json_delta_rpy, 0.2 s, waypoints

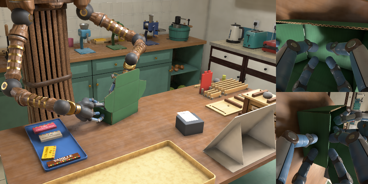R 658 -126 71, -2 91 -41, 69 31 65, 40, tips 0 -28 179, 32 3 180, 3 31 180, -27 -2 178. L 646 30 73, 1 -42 -91, -72 63 -30, 33, tips 0 27 178, 25 0 178, 0 -25 178, -26 0 178. Base. Camera 1764 -1062 807, -61 69 -39, 75 67 2

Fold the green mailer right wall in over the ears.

{"right": {"position": {"x": 1.0, "y": -0.4, "z": -0.9}, "rotation": {"roll": 0.0, "pitch": 0.1, "yaw": 0.0}, "grip": 0.12, "thumb": {"thumb_x": 0.0, "thumb_y": 0.3, "thumb_z": 0.1}, "index": {"index_x": -21.0, "index_y": -15.0, "index_z": -11.0}, "middle": {"middle_x": -16.0, "middle_y": -19.0, "middle_z": -10.0}, "ring": {"ring_x": -10.4, "ring_y": 2.4, "ring_z": 4.8}}, "left": {"position": {"x": 0.6, "y": 0.0, "z": -0.8}, "rotation": {"roll": 0.0, "pitch": 0.1, "yaw": 0.0}, "grip": 0.18, "thumb": {"thumb_x": 0.0, "thumb_y": 0.4, "thumb_z": 0.5}, "index": {"index_x": 2.0, "index_y": -0.1, "index_z": 0.8}, "middle": {"middle_x": -0.1, "middle_y": -2.0, "middle_z": 0.8}, "ring": {"ring_x": -2.0, "ring_y": -0.1, "ring_z": 0.8}}, "base": {"forward": -0.1, "left": 0.1, "turn_left": 0.0}}
